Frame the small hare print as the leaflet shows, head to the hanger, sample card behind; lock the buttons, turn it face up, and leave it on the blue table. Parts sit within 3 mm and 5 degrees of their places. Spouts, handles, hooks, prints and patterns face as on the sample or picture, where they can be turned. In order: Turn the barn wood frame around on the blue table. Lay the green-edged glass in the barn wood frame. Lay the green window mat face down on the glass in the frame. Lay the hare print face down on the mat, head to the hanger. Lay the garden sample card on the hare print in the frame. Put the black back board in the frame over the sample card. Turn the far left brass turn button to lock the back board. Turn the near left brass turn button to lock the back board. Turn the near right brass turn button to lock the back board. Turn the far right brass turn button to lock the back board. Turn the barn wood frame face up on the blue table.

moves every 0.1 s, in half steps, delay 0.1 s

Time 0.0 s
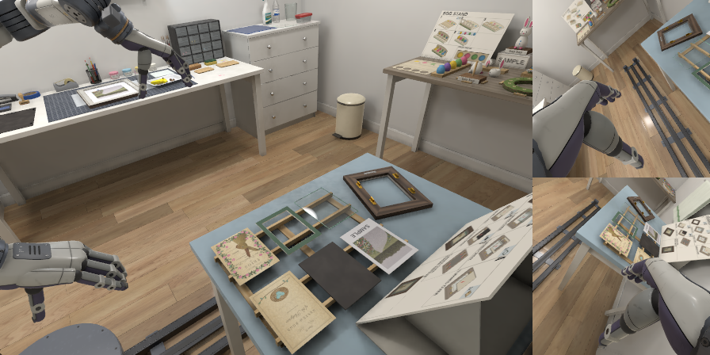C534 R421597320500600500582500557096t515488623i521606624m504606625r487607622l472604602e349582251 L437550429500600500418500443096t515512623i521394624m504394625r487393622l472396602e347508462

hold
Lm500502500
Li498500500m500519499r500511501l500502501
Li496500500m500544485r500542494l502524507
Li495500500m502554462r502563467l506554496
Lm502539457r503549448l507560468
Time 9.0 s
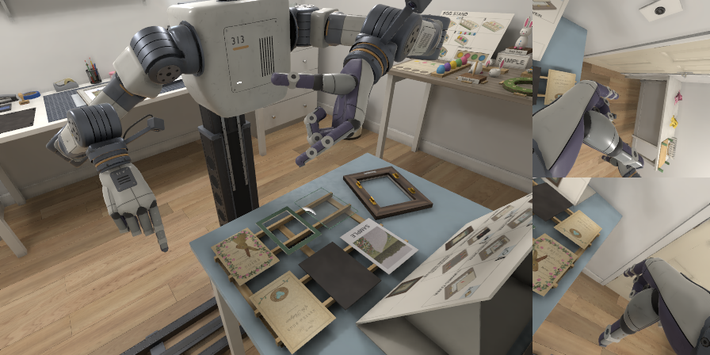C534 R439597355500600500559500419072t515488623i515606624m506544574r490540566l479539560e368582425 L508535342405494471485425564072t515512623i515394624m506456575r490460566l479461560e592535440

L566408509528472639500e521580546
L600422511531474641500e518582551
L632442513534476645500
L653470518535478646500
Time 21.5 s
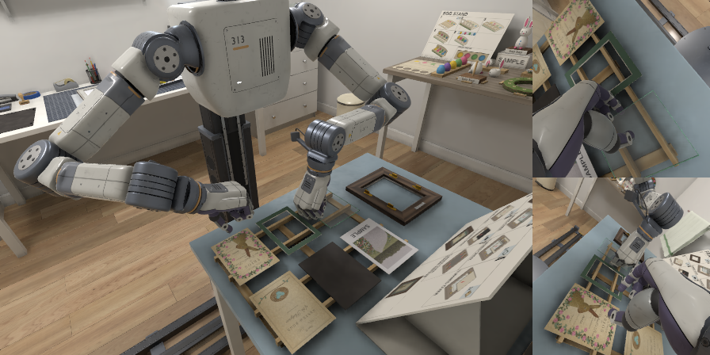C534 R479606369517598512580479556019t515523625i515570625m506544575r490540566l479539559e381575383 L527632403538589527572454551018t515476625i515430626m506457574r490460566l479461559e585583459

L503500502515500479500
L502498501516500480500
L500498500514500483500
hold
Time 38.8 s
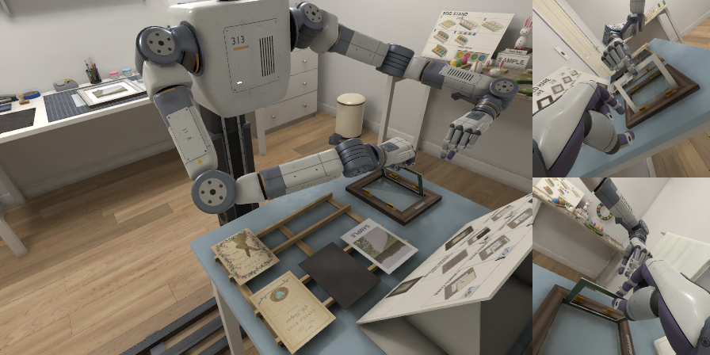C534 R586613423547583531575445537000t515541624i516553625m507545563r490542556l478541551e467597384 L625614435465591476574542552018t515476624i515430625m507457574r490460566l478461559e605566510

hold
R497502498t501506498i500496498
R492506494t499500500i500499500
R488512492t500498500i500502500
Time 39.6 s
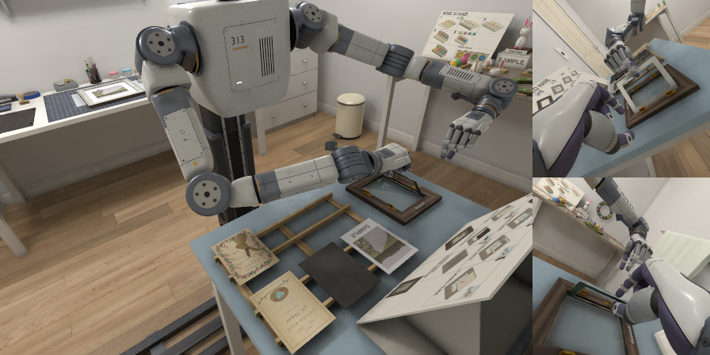C534 R583617420547583531574444537005t515533624i516561625m507545564r490541557l478540552e463598383 L625614435465591476574542552018t515476624i515430625m507457574r490460566l478461559e605566510

R490532490t500493500m500498505r500500504l501500504
R495534494t500498500m500500506r500499503l500499503
R498532499m500500506r500500502l500500502
R502528501m500500502r500500502l500500502
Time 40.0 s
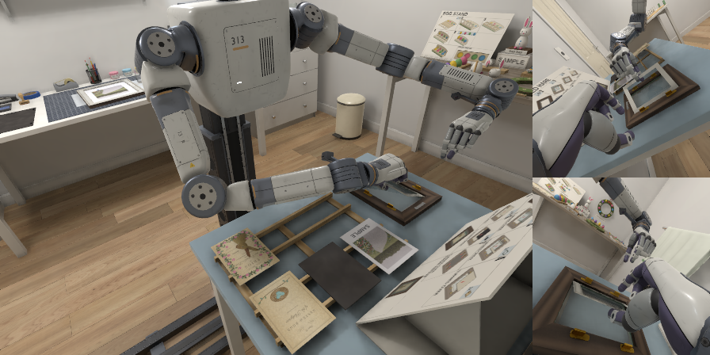C534 R581624419547583531575445537018t515523624i515570625m507543571r490540563l479539557e461600384 L625614435465591476574542552018t515476624i515430625m507457574r490460566l478461559e605566510

R502522501m500501502r500500502
R493512495r500500502l500500502
R484506489r500500502
R477502484
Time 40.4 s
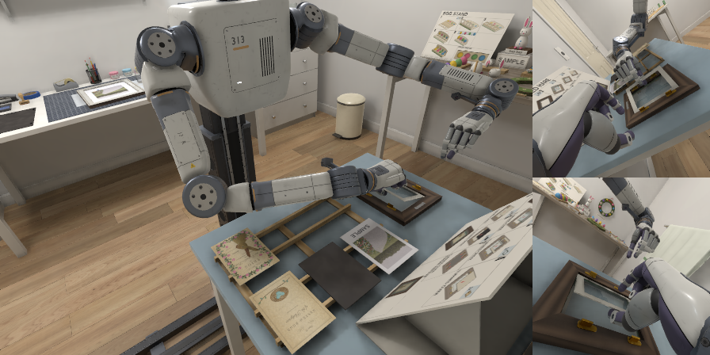C534 R580627418547583531575445537019t515523624i515570625m507544574r490540565l478539559e460601386 L625614435465591476574542552018t515476624i515430625m507457574r490460566l478461559e605566510

R477500484
R480498484
R483496486
R483490486
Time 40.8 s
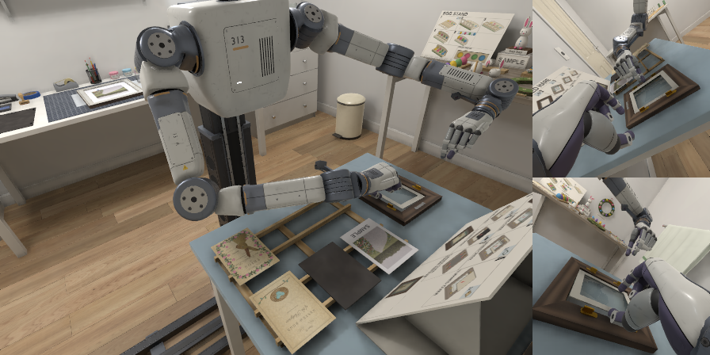C534 R576627415547583531574445537019t515523624i515570625m507544574r490540566l478539560e456601384 L625614435465591476574542552018t515476624i515430625m507457574r490460566l478461559e605566510

R482480487499500502500
R477464487494498508500e490474462
R470454484487496518500e495460448
R449448475484496523500
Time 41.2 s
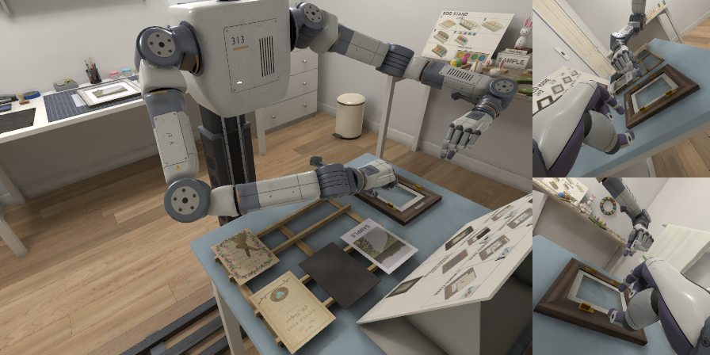C534 R571622413543585529576448539019t515523624i515570625m507544574r490540566l478539560e452599380 L625614435465591476574542552018t515476624i515430625m507457574r490460566l478461559e605566510

R427450464483496525500
R412458459484496523500
R408466458484496523500
R406474457484494523500
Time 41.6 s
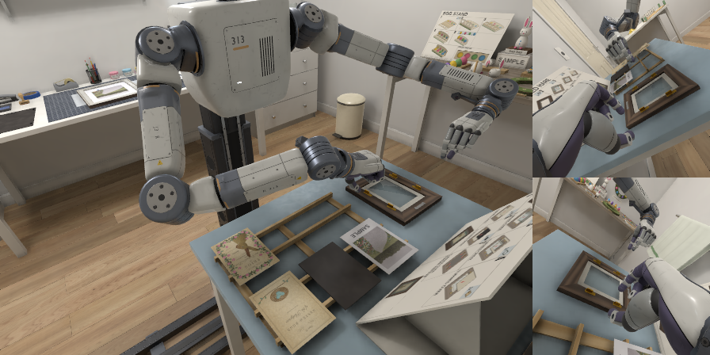C534 R555613405528594519582466546019t515523624i515570625m507544574r490540566l478539560e446590368 L625614435465591476574543552018t515476624i515430625m507457574r490460566l478461559e605566510

R407480455483494525500
R406486457483494525500
R403488457483496525500
R403494457484496523500
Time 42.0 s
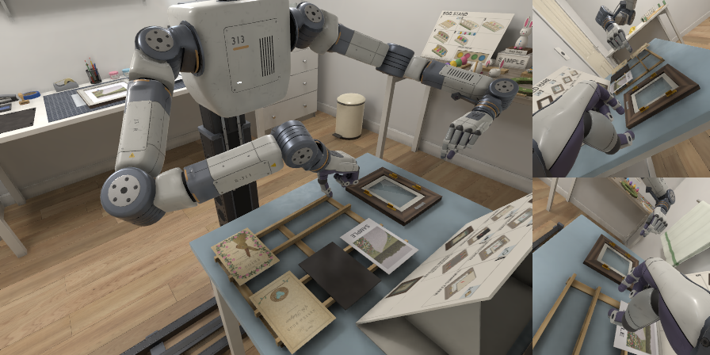C534 R536610396512599508585486551019t515523624i515570625m507544574r490540566l478539560e434581361 L625614435465590476574543552018t515476624i515430625m507457574r490460566l478461559e605566510

R403498454486496524500
R406504457486494524500
R406506457483494525500
R406514457483496525500
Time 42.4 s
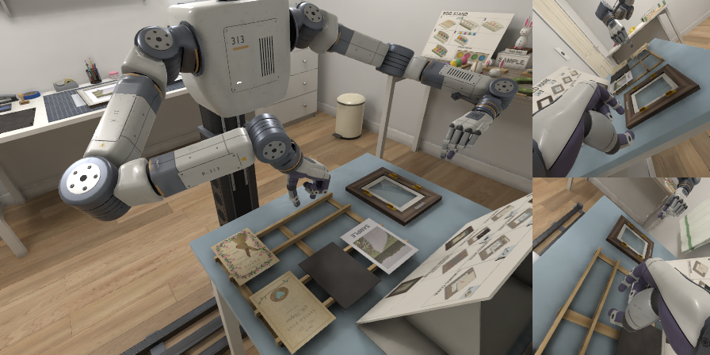C534 R515609387495600497584506554019t515523624i515570625m507544574r490540566l478539560e421572357 L625614435465591476574543552018t515476624i515430625m507457574r490460566l478461559e605566510

R408522458483496525500
R411534460484496523500
R420546464484496523500
R441554473483496525500
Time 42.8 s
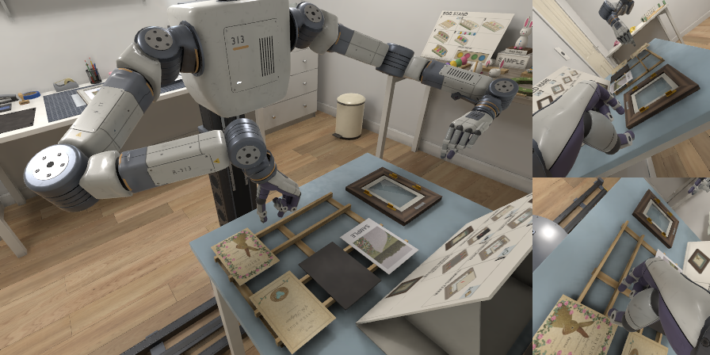C534 R495614378479597485580526554019t515523624i515570625m507544574r490540566l478539560e409566358 L625614435465591476574543552018t515476624i515430625m507457574r490460566l478461559e605566510

R466556486484496523500
R489536495490498515500
R498514499
hold
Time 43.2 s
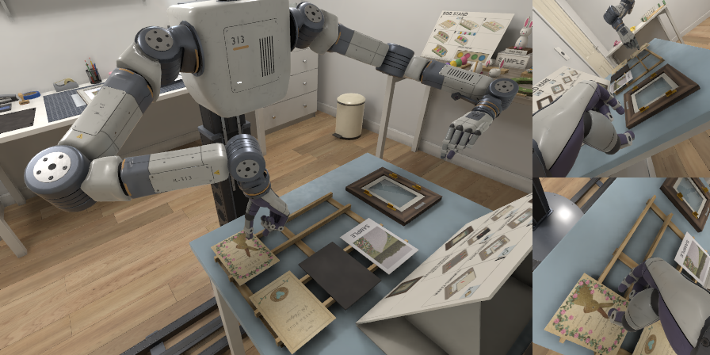C534 R489623375467591476575541553019t515523624i515570625m507544574r490540566l478539560e408567358 L625614435465591476574542552018t515476624i515430625m507457574r490460566l478461559e605566510

hold
R500514500
R500528500
R500532500
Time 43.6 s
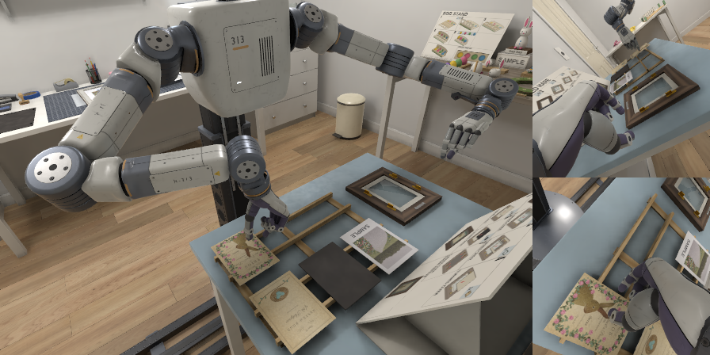C534 R488625375467591476575541553019t515523624i515570625m507544574r490540566l478539560e408567359 L625614435465591476574542552018t515476624i515430625m507457574r490460566l478461559e605566510

R500524500
R495516497
R488510492
R487512491498500503500
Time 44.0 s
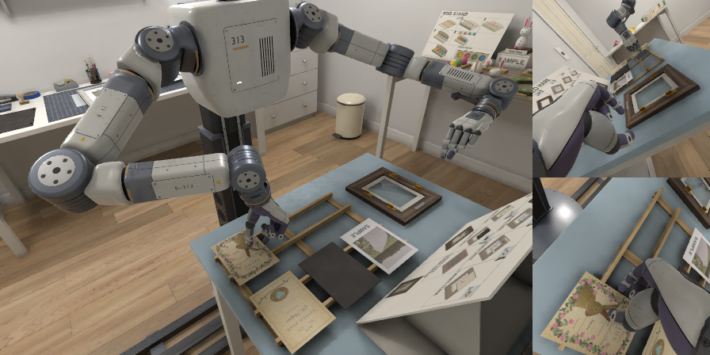C534 R488629375467591476574541553019t515523624i515570625m507544574r490540566l478539560e408569360 L625614435465591476574542552018t515476624i515430625m507457574r490460566l478461559e605566510

R490514493495500507500
R492512494493500510500
R493506493492500512500
R493502495493500510500
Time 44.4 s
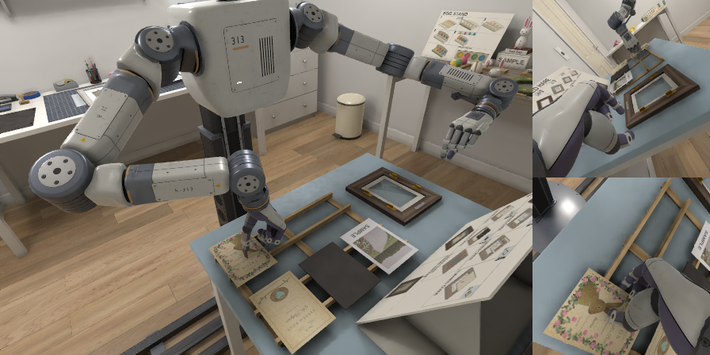C534 R485632373462589473572546551019t515523624i515570625m507544574r490540566l478539560e407569360 L625614435465591476574542552018t515476624i515430625m507457574r490460566l478461559e605566510

R497500498494500508500
R498500499
hold
hold
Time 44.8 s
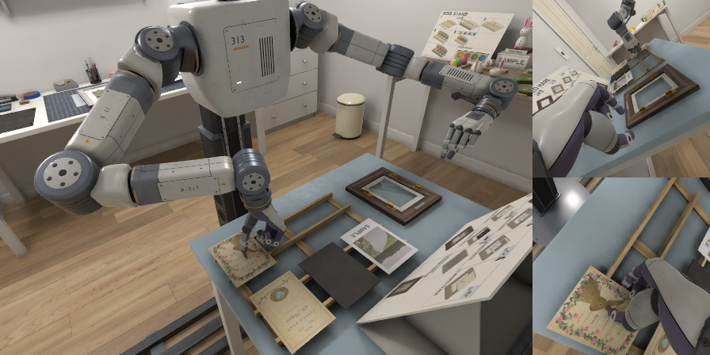C534 R484632373458586470570551550019t515523624i515570625m507544574r490540566l478539560e410570359 L625614435465591476574542552018t515476624i515430625m507457574r490460566l478461559e605566510

R500498500499500502500t500505500i500497500
R502498501497500505500
R503496502494500508500i500497500
R503496502493500510500t500504500i500497500
R503494502490500510500t500504500i500497500
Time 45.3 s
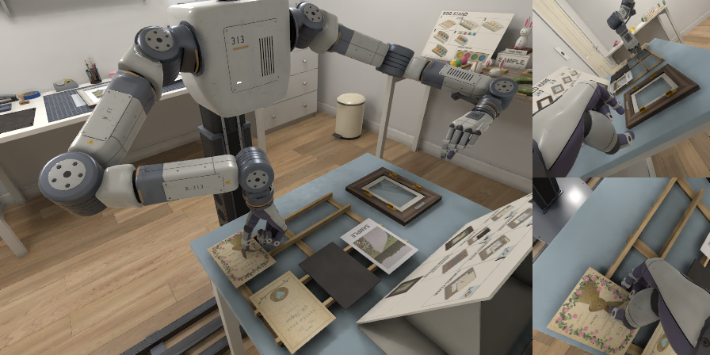C534 R485631373455583468568555548013t515528624i515568625m507544574r490540566l478539560e412570359 L625614435465591476574542552018t515476624i515430625m507457574r490460566l478461559e605566510

R503496502491500513500t500504500i500497500
R503494502491500513500t500504500i500497500
R503494502492500512500t500504500i500496500e530500492
R503496502494500508500t500504500
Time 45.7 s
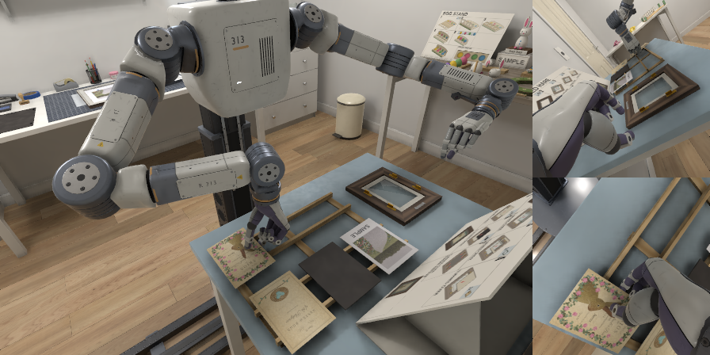C534 R485630373448577463563564545006t515533624i515564625m507544574r490540566l478539560e418572358 L625614435465591476574542552018t515476624i515430625m507457574r490460566l478461559e605566510

R502498501497500505500t500504500i501496500
Rt500504500i501496500
Rt499504500i500496500
Rt500504500i500496500
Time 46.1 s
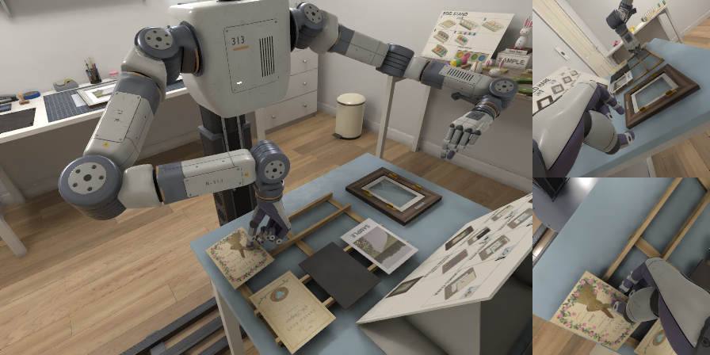C534 R485629373446575462561567543000t515538624i516559625m507544574r490540566l478539560e421572357 L625614435465591476574542552018t515476624i515430625m507457574r490460566l478461559e605566510

Rt500504500i500496500
Rt500503499i500497499
Rt501507497i501493497m500500498r500501498l501500498
Rt501511495i502490496m500500497r500500497
R500496500m500500497r500500497l501501497
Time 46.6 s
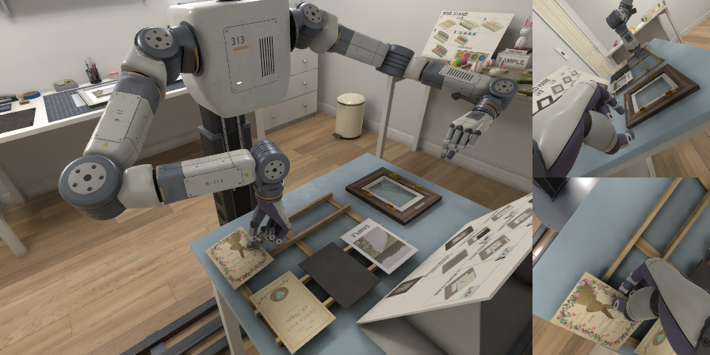C534 R485629373446575462561567543000t515540624i516556625m507544573r490540565l479539559e421572357 L625614435465591476574542552018t515476624i515430625m507457574r490460566l478461559e605566510

R500488500t501511496m500500497r500500497
R502472501m500500497r500500497l501500498
R503456502501500498500m500500497r500500497l500500498
R515436506506500492500m500500497r500500497l500500498
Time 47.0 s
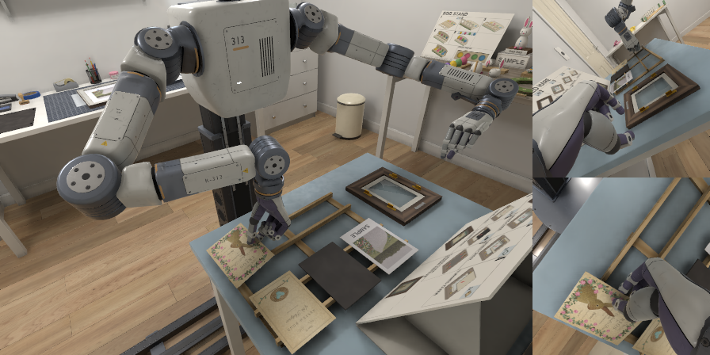C534 R485626373446575462561567543000t515542623i517555624m507544569r490540561l479540556e421571356 L625614435465591476574542552018t515476624i515430625m507457574r490460566l478461559e605566510

R530414513513502482500
R550408523518504474500t501508497m500500497r500501497l500501498
R568418532520504470500
R582436540520504470500m500500497l500501498
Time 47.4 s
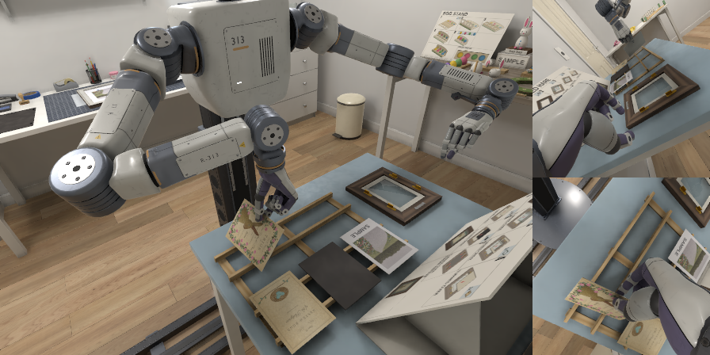C534 R493609377457585470570553548000t515542623i517554624m507544566r491541558l479540553e422566354 L625614435465591476574542552018t515476624i515430625m507457574r490460566l478461559e605566510

R591452544519504472500m500501498r499501499
R595464546521506473500
R596474547522504472500
R598482548520504470500m500500499r500501499l500501499
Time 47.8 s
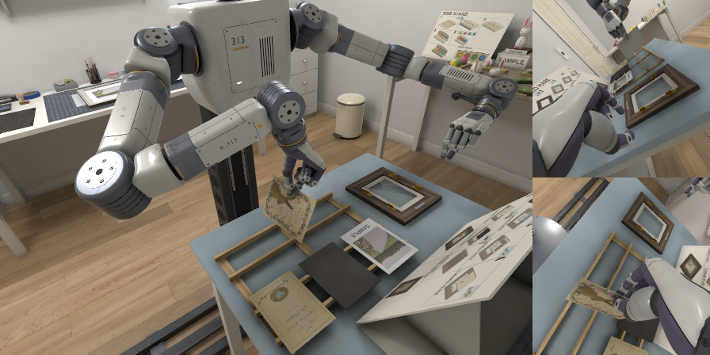C534 R512600386474595483580531551000t515542623i517554624m507545563r490542557l478541552e432568353 L625614435465591476574542552018t515476624i515430625m507457574r490460566l478461559e605566510

R600486549519504469500
R600492549520504470500
R598498548520504470500
R598500548522504469500
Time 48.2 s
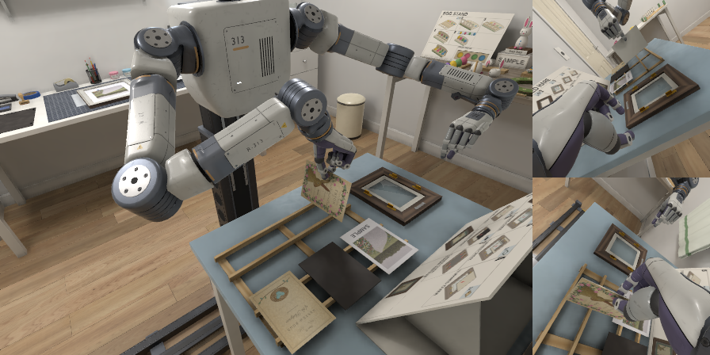C534 R534598396494600498585507552000t515542623i517554624m507545562r490542556l478542551e444574356 L625614435465591476574542552018t515476624i515430625m507457574r490460566l478461559e605566510

R600504549520504468500
R598508548519504469500
R598512548519504469500
R598518548520506470500
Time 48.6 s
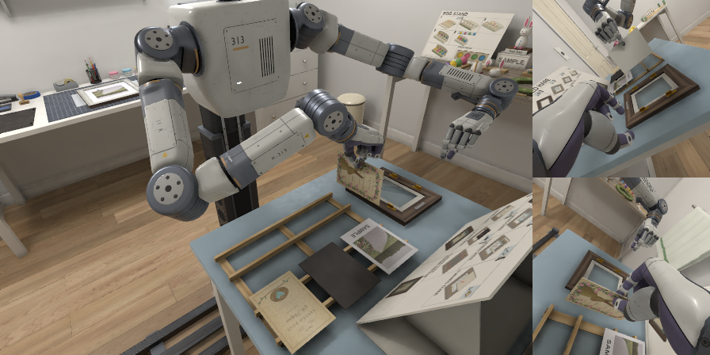C534 R555598407515598512585481549000t515542623i517554624m507545562r490542556l478542551e454583364 L625614435465591476574542552018t515476624i515430625m507457574r490460566l478461559e605566510

R598524548520506470500
R585532542519504469500
R560536529519504469500
R531532514515504474500
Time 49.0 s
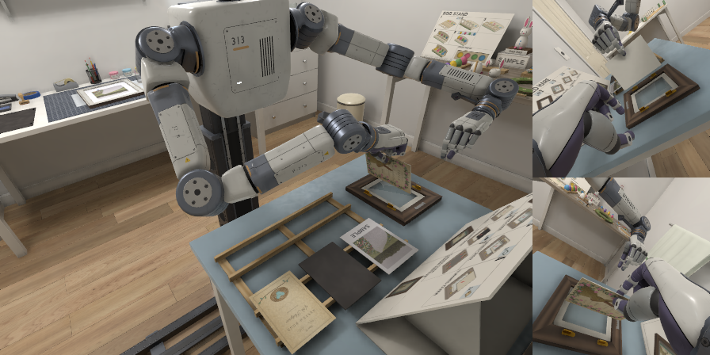C534 R575603416535590524580458542000t515542623i517554624m507545562r490542556l478542551e463592374 L625614435465591476574542552018t515476624i515430625m507457574r490460566l478461559e605566510

R511518505
Rt502508497r500501500
hold
hold
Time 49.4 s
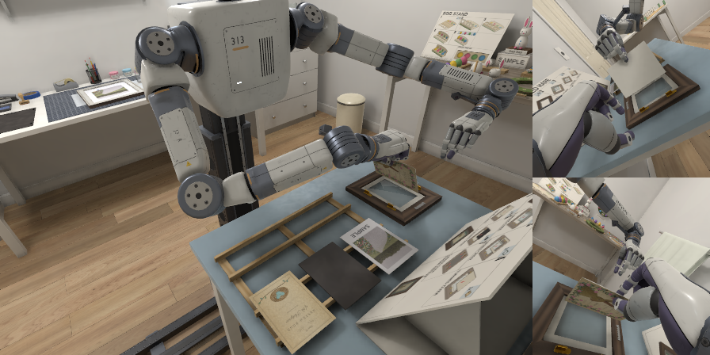C534 R577605417543586528577449538000t515542623i517554624m507545562r490543556l478542551e461596379 L625614435465591476574542552018t515476624i515430625m507457574r490460566l478461559e605566510

hold
R517514514498502496500
R534526528496502495500
R539530532495502497500
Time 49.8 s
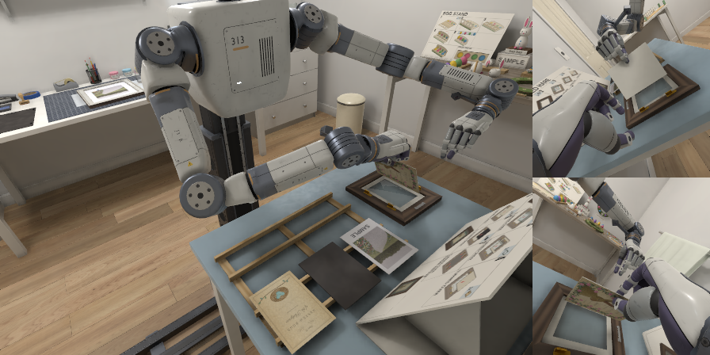C534 R580607419545585527576448538000t516542623i517554624m507545562r490543556l478542551e462597380 L625614435465591476574542552018t515476624i515430625m507457574r490460566l478461559e605566510

R532524524
R520520514
R507516505
R499508502
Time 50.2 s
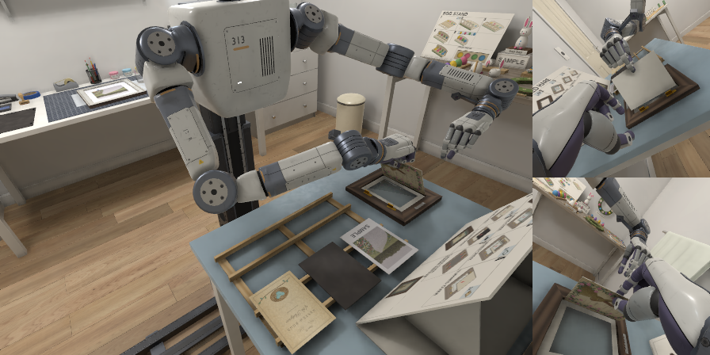C534 R585612423545585525576448539000t516542623i517554624m507545562r490543556l478542551e467598385 L625614435465591476574542552018t515476624i515430625m507457574r490460566l478461559e605566510

R498504503
R502504501503498502500
R507506497507496505500
R506504495
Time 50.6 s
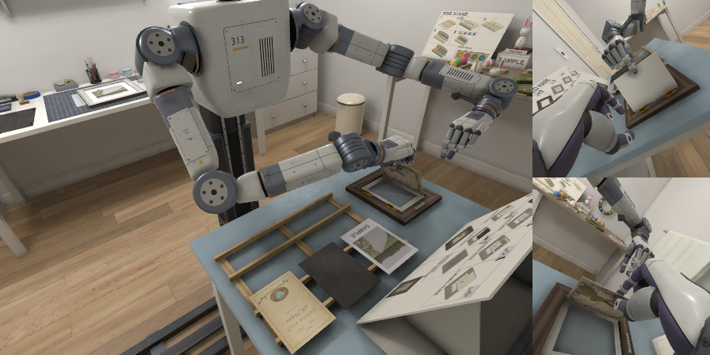C534 R585613424545585527576448539000t516542623i517554624m507545562r490543556l478542551e467598385 L625614435465591476574542552018t515476624i515430625m507457574r490460566l478461559e605566510

hold
hold
R500500500
hold
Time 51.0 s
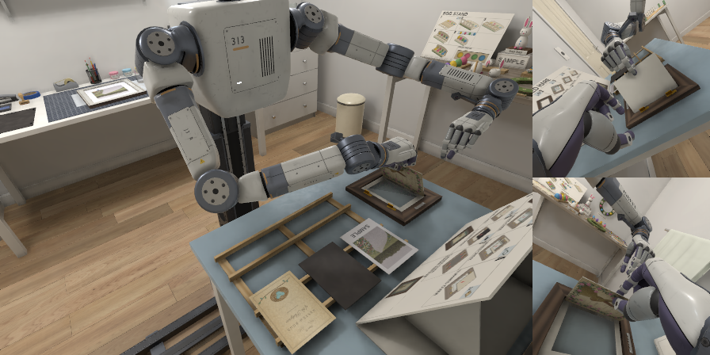C534 R586614423543585529576448539000t516542623i517554624m507545562r490543556l478542551e468598385 L625614435465591476574542552018t515476624i515430625m507457574r490460566l478461559e605566510

R498500499t501504499i500497499
R492500494t499500500i500499500
R488506489t500498500i500502500
R486512488t500496500i500504500
R485518490t500487500i499512500m500500502r500499502l500499501
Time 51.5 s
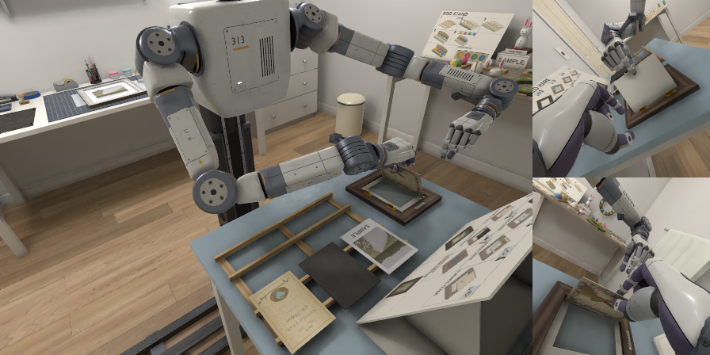C534 R585614422543585528576448539000t515540624i517555624m507545562r490543556l478542551e467598384 L625614435465591476574542552018t515476624i515430625m507457574r490460566l478461559e605566510

R485524490t500484501i499514501m500497504r500500504l501497503
R488528489i499510501m500500505r500499504l500499504
R490532490m499500506r500497504l500499503
R492534494m499500506r500498504l500501504
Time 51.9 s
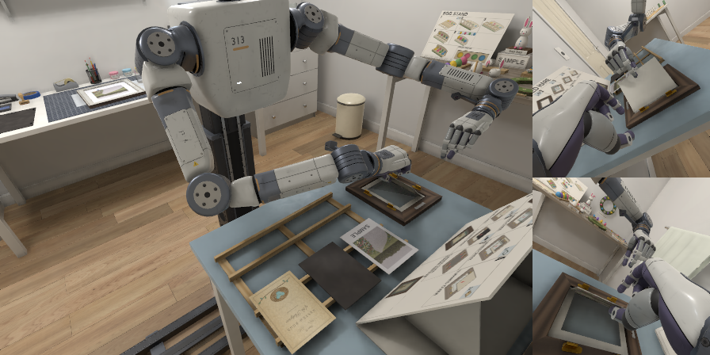C534 R582619420544585528576448539015t515526624i516569625m507543566r490542559l478540554e463599384 L625614435465591476574542552018t515476624i515430625m507457574r490460566l478461559e605566510

R495536497502500501500m500500505r500498504l501499504
R498532499m500499503r500500502l501499504
R503526499m500500502r500500502
R498518499i500501500
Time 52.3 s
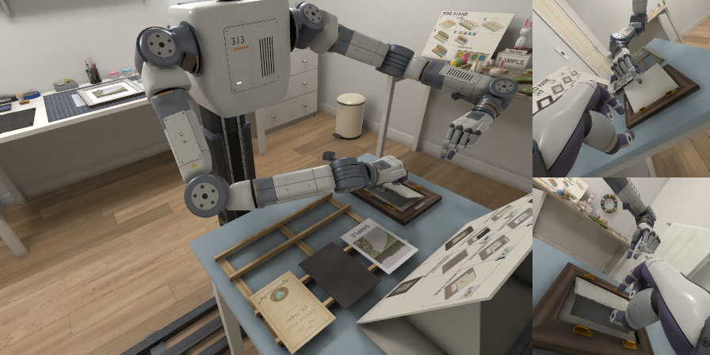C534 R581626419543585529577448538018t515524625i516570625m506543573r490540564l479539558e462601385 L625614435465591476574542552018t515476624i515430625m507457574r490460566l478461559e605566510

R488508492r500500502e488498492
R480502486m500500501
R478500482
R479500485
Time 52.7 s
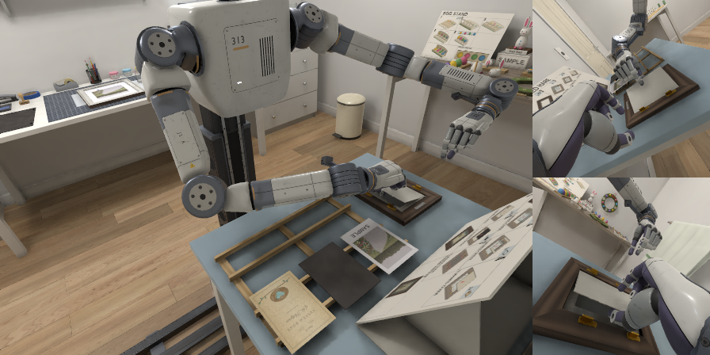C534 R579628418543585529577448538019t515523625i516571625m506543574r490540566l479539560e460601385 L625614435465591476574542552018t515476624i515430625m507457574r490460566l478461559e605566510

R480500486
R484494489
R484486489
R483470483499500502500 L491496492503500495500
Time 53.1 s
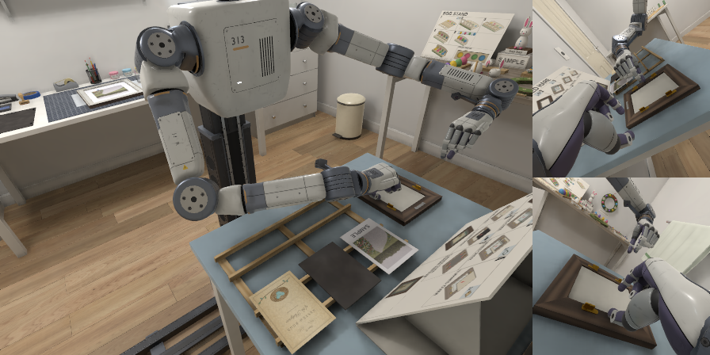C534 R575628415543585529577448538019t515524625i516571625m506543574r490540566l479539560e455601383 L625614435465591476574542552018t515476624i515430625m507457574r490460566l478461559e605566510

R477456477495498504500 L472490478509500487500
R464450461494496505500 L448484459513500482500
R447450439495496507500 L426480442514500480500
R434458420494496508500 L413480425514500480500e506492492
